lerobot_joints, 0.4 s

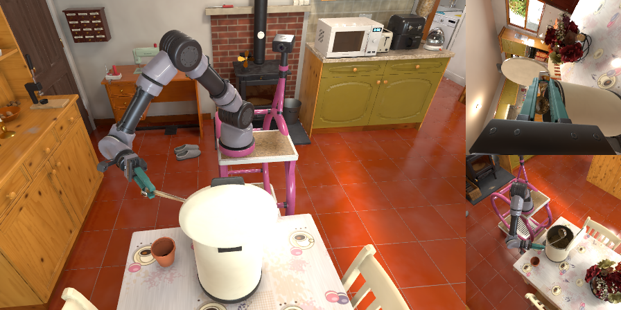R joints 43 34 -14 107 54 108 85, 741 -398 1219, 80 58 -16, -2 -24 -97, 19. Camera 1368 -192 1793, -80 5 -59, 8 100 -2
{"j1.pos": 43.1, "j2.pos": 33.9, "j3.pos": -13.6, "j4.pos": 107.3, "j5.pos": 54.1, "j6.pos": 107.9, "j7.pos": 84.6, "grip.pos": 24}

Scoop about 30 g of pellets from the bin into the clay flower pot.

{"j1.pos": 40.2, "j2.pos": 28.1, "j3.pos": -16.6, "j4.pos": 108.2, "j5.pos": 54.6, "j6.pos": 102.7, "j7.pos": 87.4, "grip.pos": 12}
